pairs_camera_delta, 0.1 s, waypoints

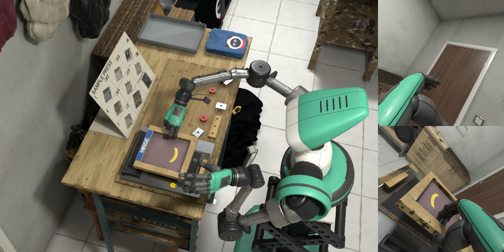R -66 31 1910, -23 65 73, -27 68 -68, 20, tips 16 31 124, 24 65 125, 6 65 126, -10 43 56, -22 42 51. L 0 136 1404, -92 -27 28, 37 -36 86, 96, tips 15 12 123, 21 -106 124, 4 -106 125, -13 -107 122, -28 -104 102. Base. Camera 1640, 4 -62 -78

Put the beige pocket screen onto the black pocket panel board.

R: position x=+1 y=+1 z=+2 rotation rx=-1.0 ry=-0.4 rz=-0.1 grip=-14 thumb thumb_x=+3 thumb_y=+22 thumb_z=-7 index index_x=-2 index_y=-12 index_z=-4 middle middle_x=+0 middle_y=-15 middle_z=-7 ring ring_x=+0 ring_y=+0 ring_z=+0 little little_x=+1 little_y=-1 little_z=+1 | L: position x=+0 y=+0 z=+0 | base forward=+0 left=+0 turn_left=+0.0
